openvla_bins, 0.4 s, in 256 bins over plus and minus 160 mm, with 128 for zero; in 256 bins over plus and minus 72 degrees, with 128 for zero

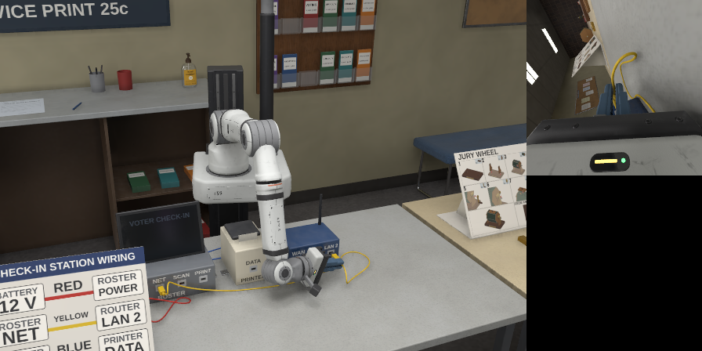R 225 265 1580, 84 0 55, -28 86 43, 5. Base. Camera 920, 1 -92 -40

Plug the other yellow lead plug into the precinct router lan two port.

126 126 134 128 128 128 0 128 128 128
